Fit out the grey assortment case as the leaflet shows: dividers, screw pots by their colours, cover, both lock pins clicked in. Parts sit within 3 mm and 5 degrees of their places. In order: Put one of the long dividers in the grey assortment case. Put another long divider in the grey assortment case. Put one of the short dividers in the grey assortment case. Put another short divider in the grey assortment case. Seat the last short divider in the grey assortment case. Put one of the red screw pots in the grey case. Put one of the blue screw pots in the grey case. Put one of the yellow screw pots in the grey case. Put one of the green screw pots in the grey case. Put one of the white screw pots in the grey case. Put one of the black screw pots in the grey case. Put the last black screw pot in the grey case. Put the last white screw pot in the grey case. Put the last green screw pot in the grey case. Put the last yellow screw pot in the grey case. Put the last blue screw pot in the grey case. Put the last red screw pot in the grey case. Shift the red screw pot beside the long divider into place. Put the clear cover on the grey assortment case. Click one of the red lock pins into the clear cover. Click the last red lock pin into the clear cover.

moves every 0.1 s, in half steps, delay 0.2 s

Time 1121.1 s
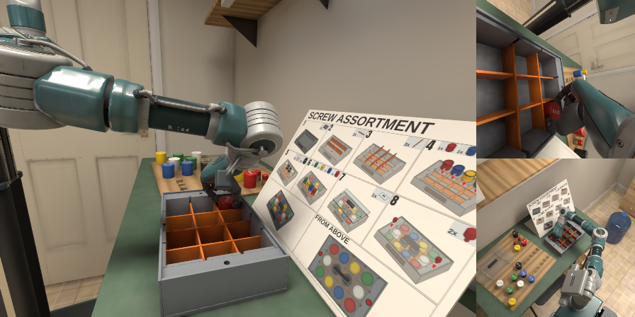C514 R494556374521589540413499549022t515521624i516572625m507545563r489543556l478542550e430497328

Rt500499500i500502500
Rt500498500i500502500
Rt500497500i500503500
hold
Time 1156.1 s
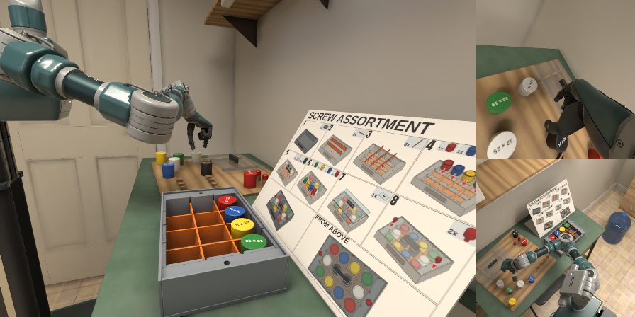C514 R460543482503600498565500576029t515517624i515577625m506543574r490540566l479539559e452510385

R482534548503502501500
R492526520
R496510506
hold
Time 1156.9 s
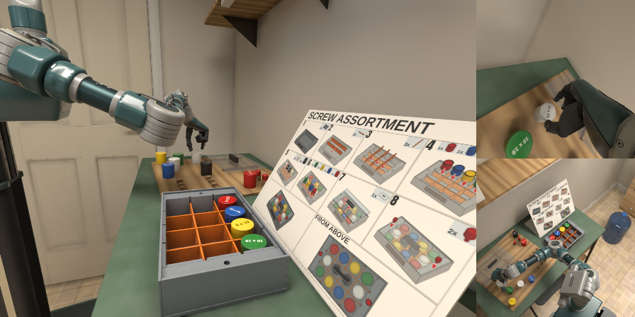C514 R455549497500600500567500575029t515516624i515577625m506543574r490540566l479539559e450515396

R496524500
R498516501
hold
hold
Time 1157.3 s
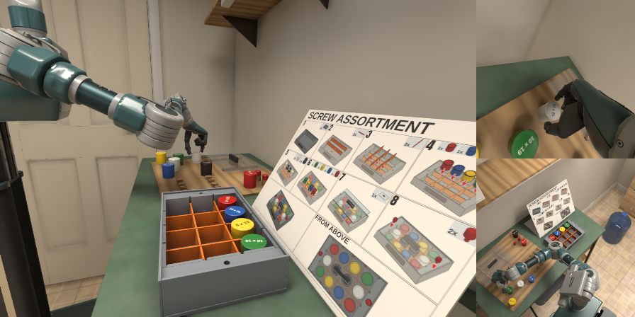C514 R454554497500600500567500575034t515513624i515581625m506543574r490540566l479539559e449517395

hold
Rt500506500i500495500
hold
Ri500495500
Rt500504500i500495500
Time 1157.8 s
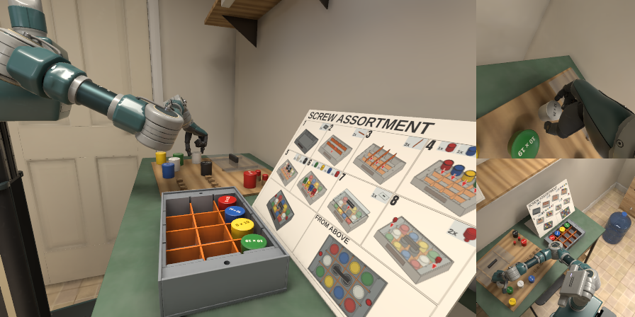C514 R454554497500600500567500575029t515517624i515577625m506543574r490540566l479539559e449517395

Rt500503500i500495500
Rt500503500i501500500
Ri501497500
Rt500507499i501492499m500500498r500501498l500500498
Rt501510498i501487498m500500497r500500497
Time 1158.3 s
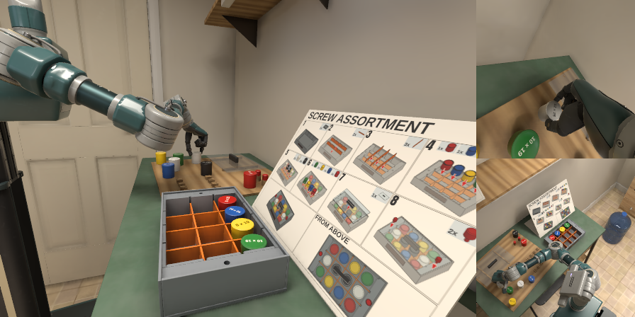C514 R454554497500600500567500575025t515520624i515576626m506543574r490540566l479539559e449517395

Rm500500497l501500497
R496484502t501512498i501487498m500500497r500500497
R498458501i501488498m500500497r500500497l501501498
R500430491m500500497r500500497l500500498
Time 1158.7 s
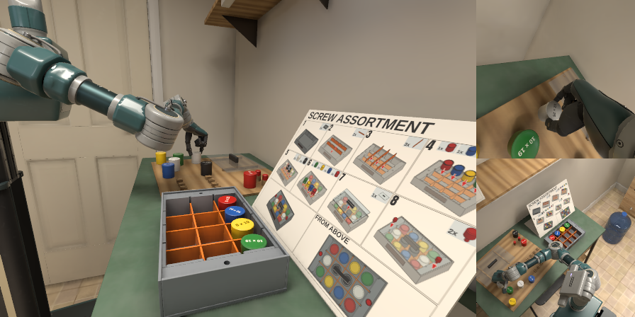C514 R454553497500600500567500575024t515520624i515573626m506543571r490540563l479539556e449517395

R504416473m500500497r500500497l500500498e520456481
R510426445m500500497l500500498
R517454415m500500497r500501497l500501498
R520482393499500503500
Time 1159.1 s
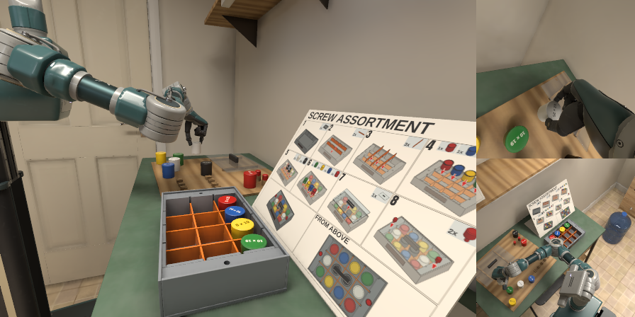C514 R456539491500600501566499575024t515520624i515573626m506544567r490540559l479539554e452510391

R522496388m500501497l500501498
R522498388r499501498
R521500391498502501500e474480383
R521498391
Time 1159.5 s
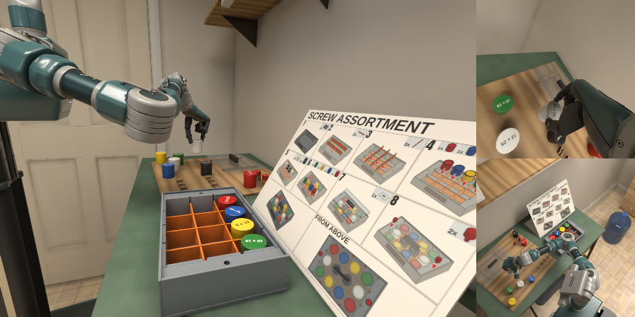C514 R461536468500600501567500575024t515520624i515573626m506544563r490541557l479541552e450508368

R521500391r500502499l500501499
R522500390
R522500390
R521498391
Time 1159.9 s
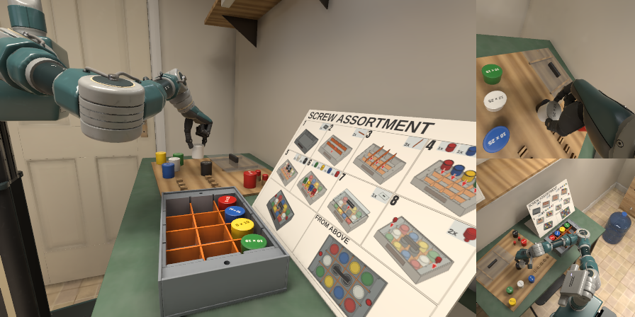C514 R466537445500600500567500574024t515520624i515573626m506544563r490543556l478542551e442502345

R521498391
R521498391501502502500
R522500390
R522500390
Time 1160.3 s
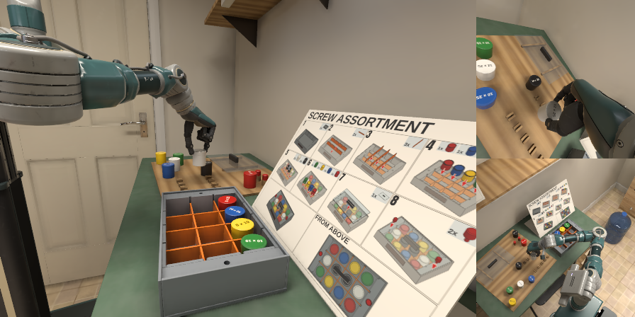C514 R471537422500600501567500574024t515520624i515573626m506544563r490543556l478542550e428493325

R522498390
R522498390
R522498388
R521500391499502503500
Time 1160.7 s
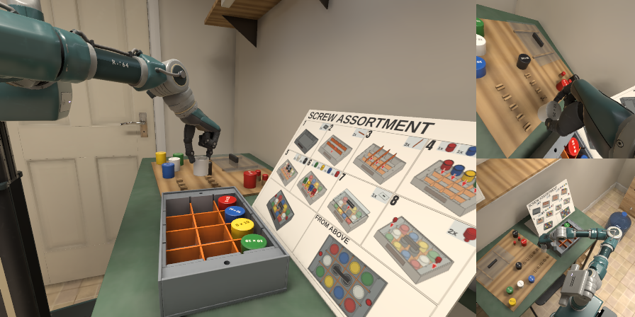C514 R477537399500600501568499574024t515520624i515573626m506544563r490543556l478542550e412480314

R521502391
R518506403500500500500
R515512423e473486491
R508512453
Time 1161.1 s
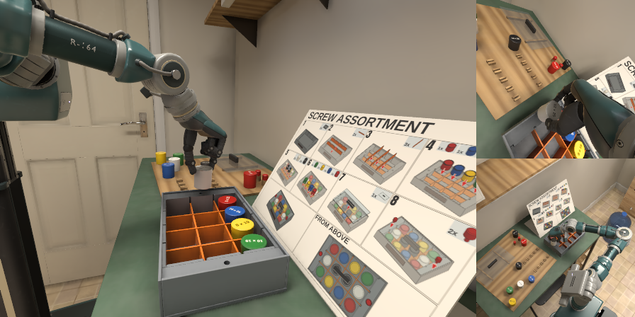C514 R482538377499600501568500573024t515520624i515573626m506544563r490543556l478542550e402471310

hold
R496500497
hold
R496498502
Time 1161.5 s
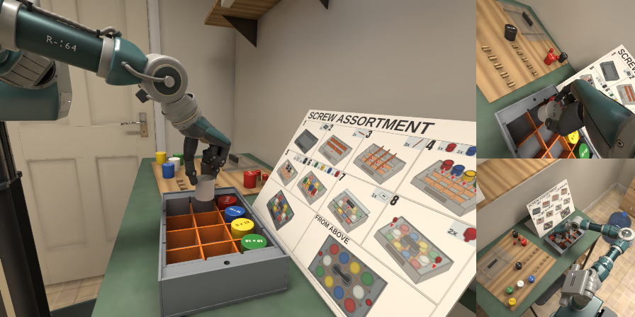C514 R483539370500600500568500573024t515520624i515573626m506544563r490543556l478542550e400471309

R497504504
R494514505
R494530505
R496544505501500497500
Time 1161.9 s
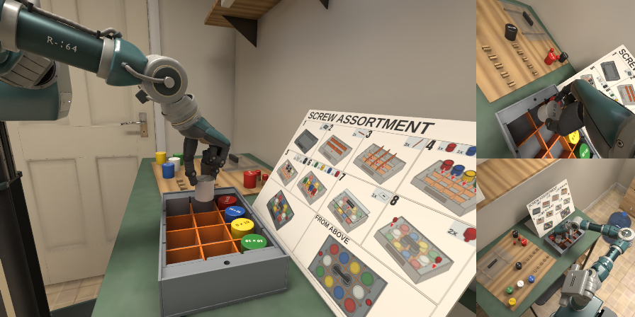C514 R483541371500600500568500573024t515520624i515573626m506544563r490543556l478542550e401471309

R497550504
R496544502
R496534502
R496524502
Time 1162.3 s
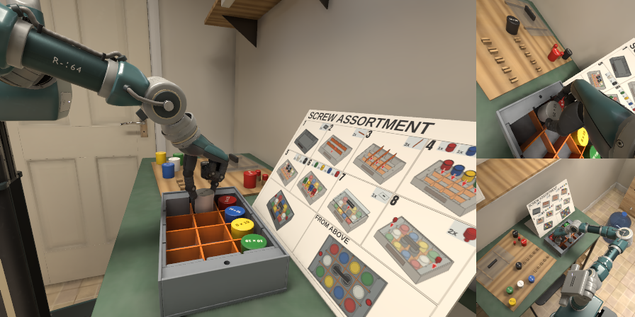C514 R483550371500600501568499573024t515520624i515573626m506544563r490543556l478542550e403473310

R496514502
R496506502
hold
hold
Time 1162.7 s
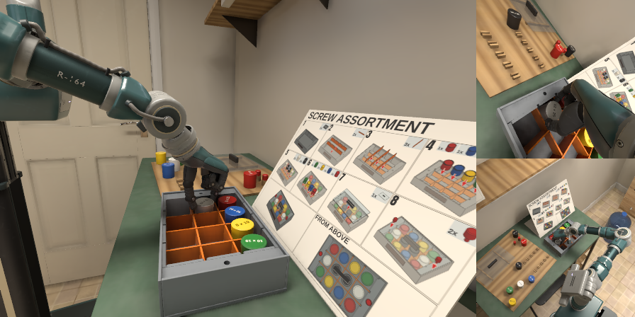C514 R483554371501600501568499573024t515520624i515573626m506544563r490543556l478542550e404473310

hold
Rt501506499i500494499
Rt500501500i500499500
Rt500499500i500501500
Rt500498500i501502500
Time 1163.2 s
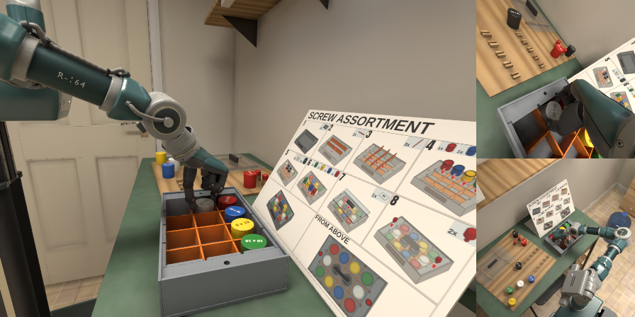C514 R483554371501600501568499573025t516520624i515574626m506544563r490543556l478542550e404473310

Rt500498500i500502500
Rt500497500i500503500
Ri500502500
Rt500499500m500499504r500499502l500499501
R497484504m500499507r500498506l501498505
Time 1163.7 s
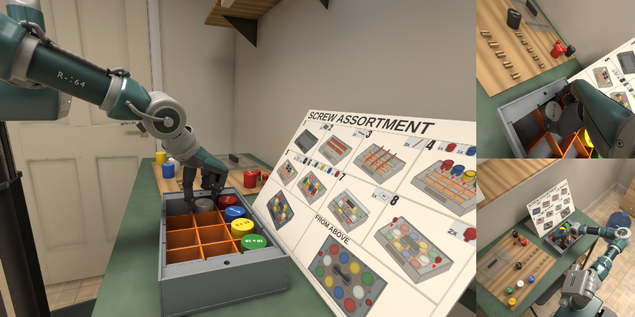C514 R483554371501600501568499573030t516516624i515577626m506544563r490543556l478542550e404473310

R498458505m500498507r500498504l500498504
R494444528m500500506r500497504l501499506
R488448564m500500504r500498504
R485466598m500501503l501500504
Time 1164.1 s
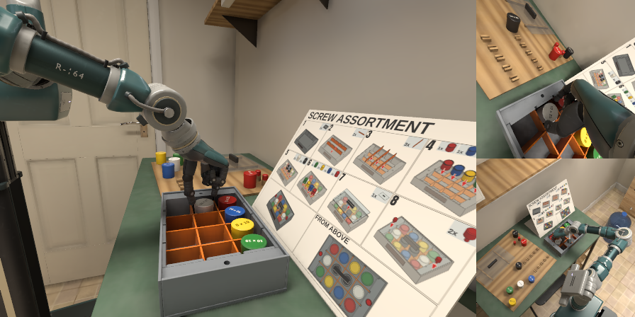C514 R483548373501600501568499573029t516516624i515578626m506543571r490541561l478540555e403472310

R486482613l500500502
R485494615r500500502
R482498615m500500501l500500501
R482500615r500501501
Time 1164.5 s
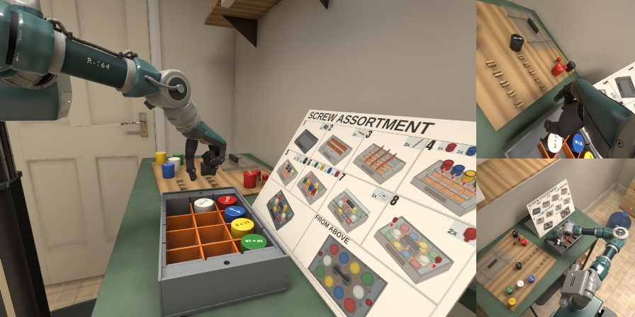C514 R480543394500600501568499573030t516516624i515578626m506544574r490539564l478539559e411480313

R482498615499500498500r500501501
R483498616t499500500e570558559
R483498616e572552571
R482498615
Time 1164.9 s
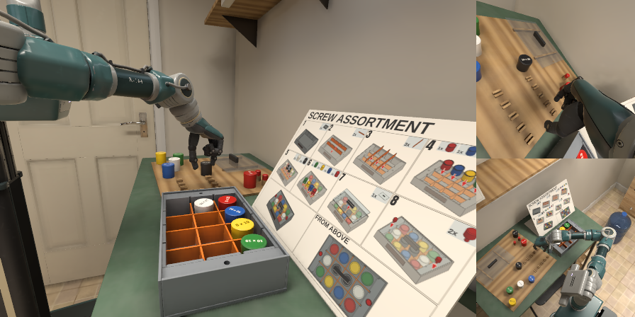C514 R476543418500600501568499573030t515516624i515578626m506543574r490540566l478539560e426492324

R481500613
R483502612
R484508614
R484518596
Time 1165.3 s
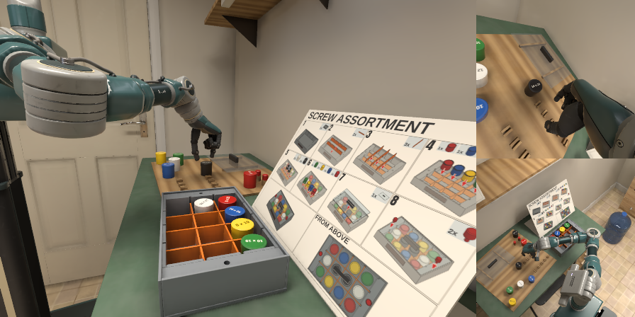C514 R473543441500600501568500573030t515516624i515578626m506543574r490540566l479539560e439503342

R488534564
R491532531
R495518512
hold
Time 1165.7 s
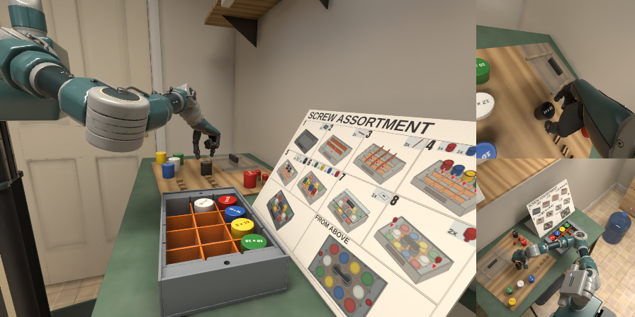C514 R471549456499600500568500573030t515516624i516578626m506543574r490540566l479539560e444510355

hold
hold
R500510500t500497500i499503500
R502518499e498500496
R500524500e498502496
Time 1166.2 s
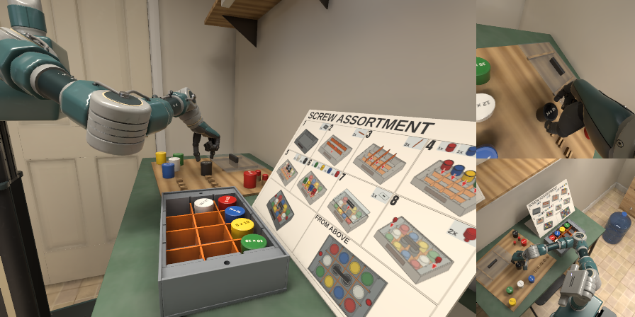C514 R471550456500600501568500573031t515515624i515578626m506543574r490540566l479539560e444511355

R498520501i500501500
R496514502
R498504501
hold
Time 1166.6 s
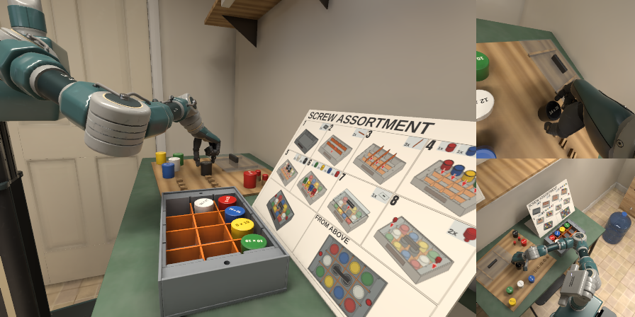C514 R471554456500600501568500573034t515513624i515581626m506543574r490540566l479539560e444511355

hold
Rt500505500i500495500
hold
Rt500505500i500495500
Rt500504500i500494500
Rt500504500i500494500
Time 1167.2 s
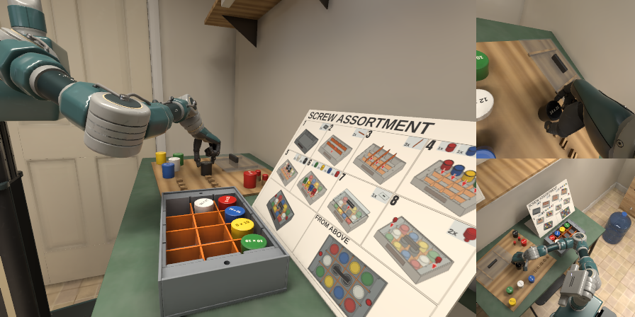C514 R471554456500600501568500573028t515517624i515577626m506543574r490540566l479539560e444511355

Rt500504500i500496500
Rt500503499i500496499
Rt501507499i501491498m500500498r500500498l500500498
Rt501511498i502487497m500500497r500500497
Rt501512498m500500497l501500497
R496486502t501513498i501488498m500500497r500500497
R498460501m500500497r500500497l501501498
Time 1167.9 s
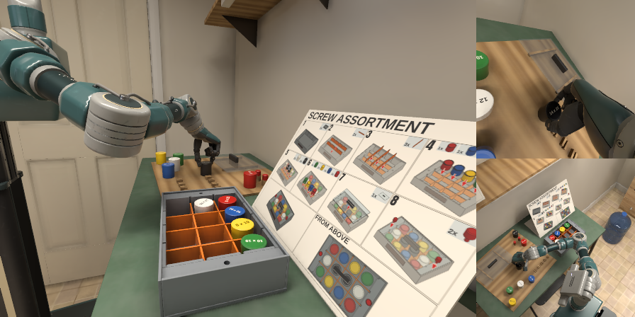C514 R471554456500600501568500573024t515519624i515572625m506543572r490540564l478540558e444511355

R499434494m500500497l501500498
R502414481t501512498m500500497r500500497l500500498
R504422455500496500500
R508450424498494501500m500500497r500501497l500500498
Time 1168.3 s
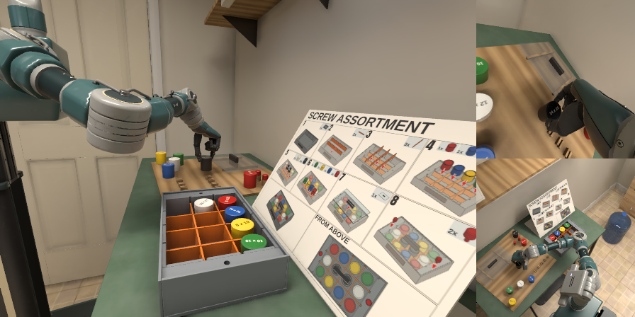C514 R472545455500600501568500573024t515519624i515573626m506544568r490540561l479540555e445507353

R512478400498492501500
R512492391500492500500m500500497l500501498
R513496393500492500500
R511498393501492502500m500501498r499501499
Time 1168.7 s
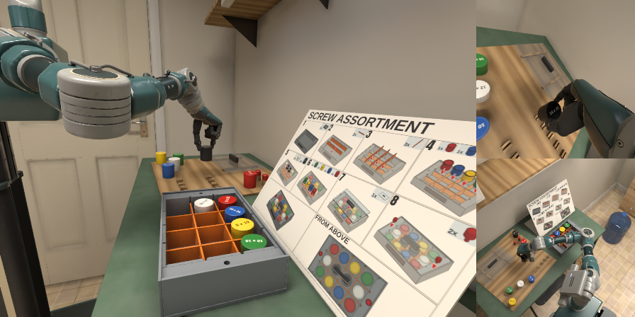C514 R474536438500600500565500576024t515519624i515573626m506544565r491541558l479540553e437499337

R514498394501492502500
R513500393500492500500m500501499l500501499
R513500393498492501500r500501499
R514498394499492503500
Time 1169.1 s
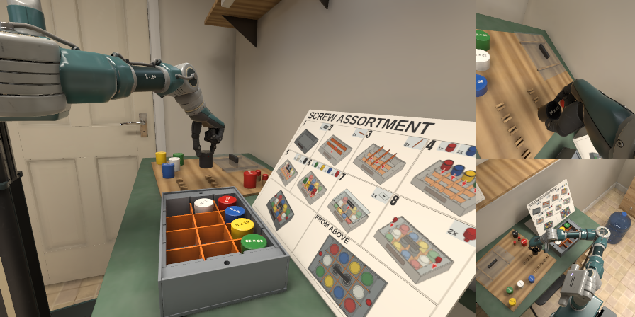C514 R478536416500600501561499580024t515519624i515572626m506544563r490541557l478541552e423489321

R514498394501490502500
R514498394500490500500
R513498393500492500500
R513498393500492500500
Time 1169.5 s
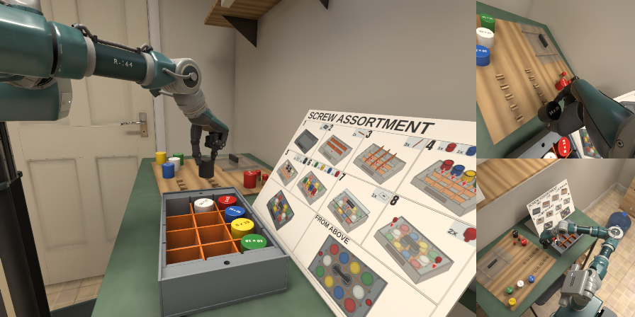C514 R481536394500600501555500583024t515519624i515573626m506545563r490542556l478542551e411479313

R513500393500492500500
R514502394500492500500
R511506407500492500500
R507510429500494500500
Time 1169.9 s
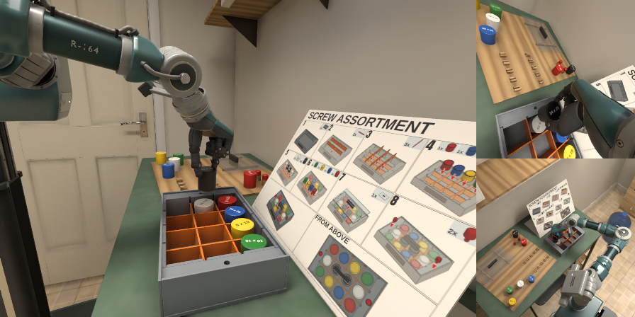C514 R485537371500600501551499586024t515519624i515573626m506545563r490542556l478542551e403472310

R502512456498496501500
hold
R499500498
hold
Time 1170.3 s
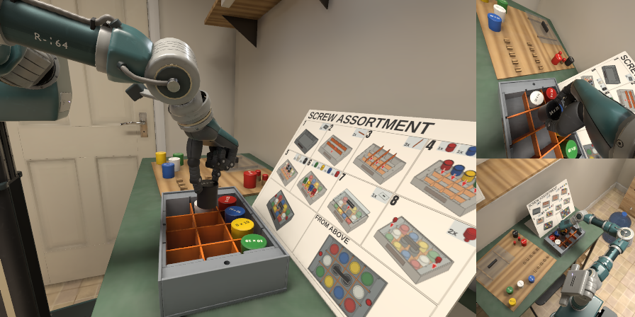C514 R487539357500600500548500588024t515519624i515572626m506545563r490542556l478542551e402471310

hold
R497510504502500499500
R499526503
R499542503
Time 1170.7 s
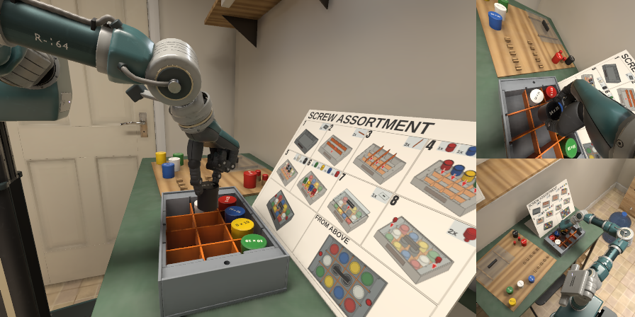C514 R487539357500600500548500588024t515519624i515572626m506545563r490542556l478542551e402472310

R498548501
R496550502
R496542502
R496530502
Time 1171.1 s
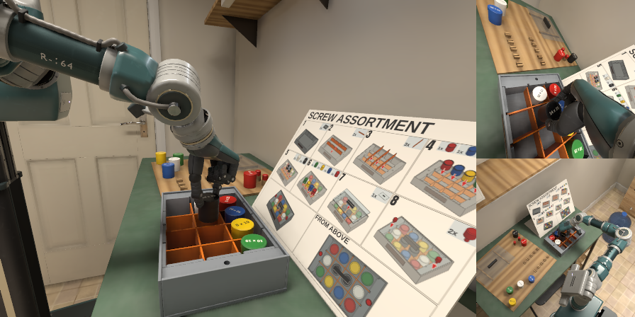C514 R487548358500600501548499588024t515519624i515573626m506545563r490542556l478542551e404474310

R496520502t500512498r500501500
R496510502
hold
hold
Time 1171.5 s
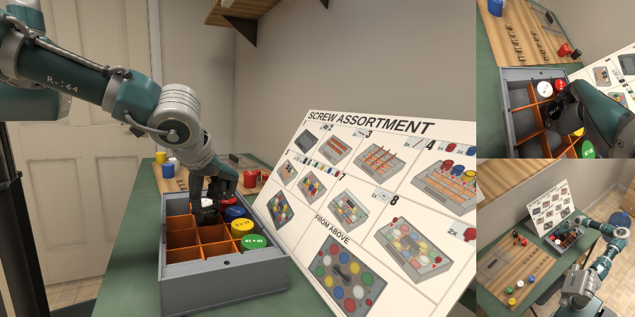C514 R487555358500600501548500588024t515519624i515573626m506545563r490543556l478542551e406475311

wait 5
Rt500506499i501494499
Rt501500500i500499500
Rt500499500i500501500
Rt500498500i500502500
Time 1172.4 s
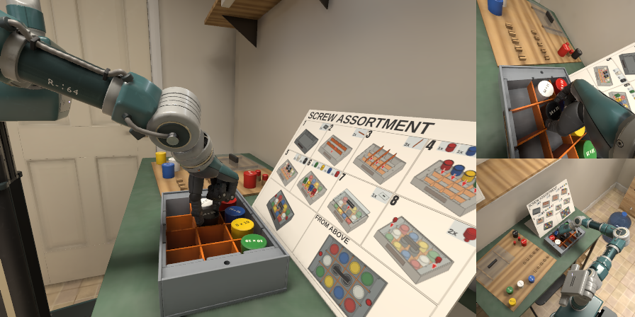C514 R487555358500600501548499588025t515519624i515573626m506545563r490543556l478542551e406475311

Rt500498500i500502500
Rt500497500i500503500
Rt500498500i500503500m500500501r500500501l500500501
Rt500499500m500499505r500498503l501498503
R499484503t500501500m500498507r500497504l500499503
R497460504m500499507r500498506l501498505
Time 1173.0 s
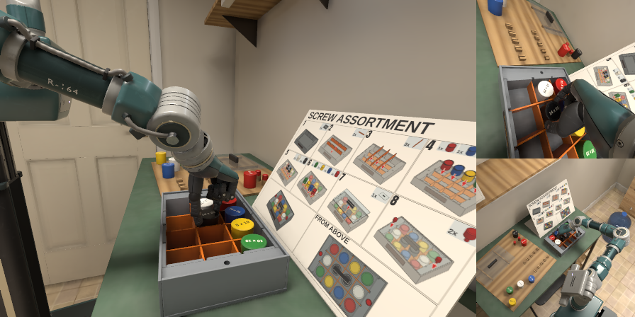C514 R487555358500600501548499588031t515515624i515577626m506545563r490543557l478542552e406475311

R503446523m500500505
R510448560499502498500m500501504r500500504l501499504
R519464591l500500502
R525480606500504500500m500500502r500500502l500500502
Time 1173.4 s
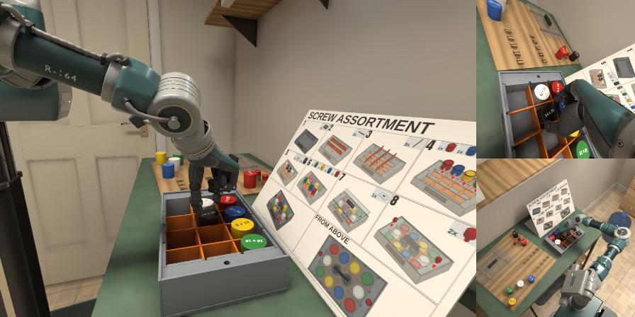C514 R488547361500600501548499588030t515516624i515578626m506543571r490540563l479539557e406475311

R529494606498504501500r500500502
R531498605498506501500
R537498604e567546544
R545498601501504497500
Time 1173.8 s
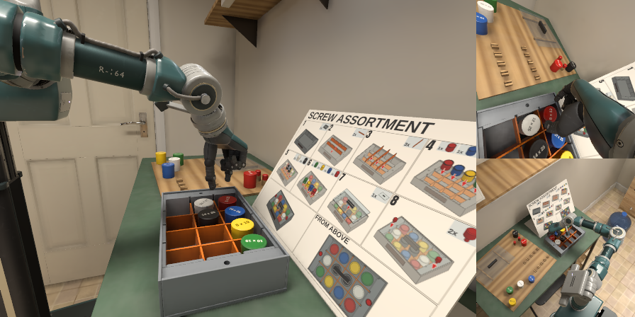C514 R493543382499600500550500586030t515516624i515578626m506543574r490540566l479539559e417485316

R552498597499504498500
R556500593499504498500
R563498589499504498500
R569498584
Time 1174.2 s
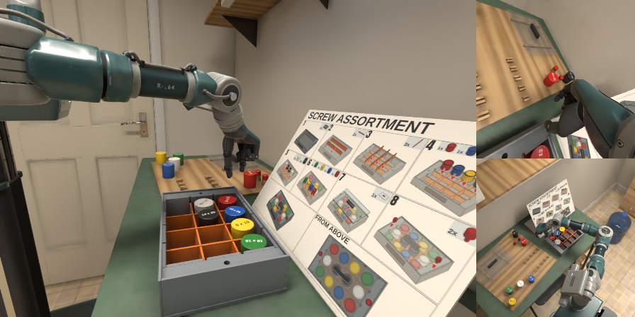C514 R503543402499600500553500585030t515516624i515578626m506543574r490540566l479539559e432493329

R575498581499502498500
R579498576501502497500
R580500574501502497500
R581506571501502497500e551500613
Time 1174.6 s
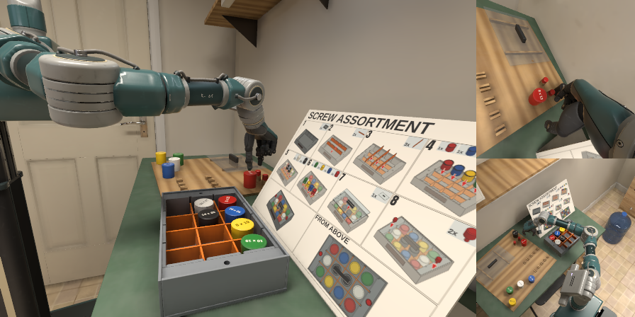C514 R518543419499600500554500584030t515516624i515578626m506543574r490540566l479539559e445499348

R568516559499502498500
R545528540
R522528520
R507516505
